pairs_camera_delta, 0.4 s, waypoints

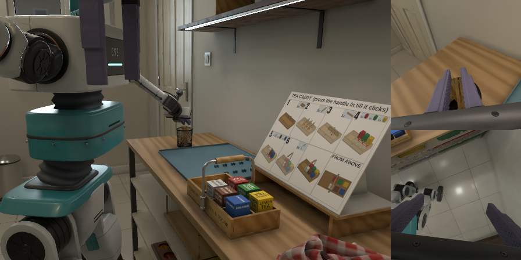R -115 -83 448, -1 98 21, -11 21 -97, 128. L -48 -42 1629, 27 31 91, 95 7 -30, 20. Base. Camera 432, 1 -98 -21

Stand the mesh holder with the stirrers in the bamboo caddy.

L: position x=-2 y=-16 z=-5 rotation rx=-7.8 ry=-1.9 rz=+1.9 grip=+40 | base forward=+0 left=+0 turn_left=+0.0
